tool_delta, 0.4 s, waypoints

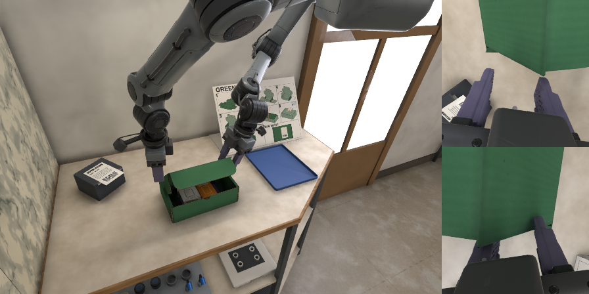R 36 528 698, -34 94 -1, -65 -23 73, 44. L -174 483 592, -7 98 20, 19 21 -96, 51. Base. Camera 1449, 1 56 83, 100 -3 0

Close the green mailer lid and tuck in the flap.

R499500502501499500499 L543504473472502483524 B500500500
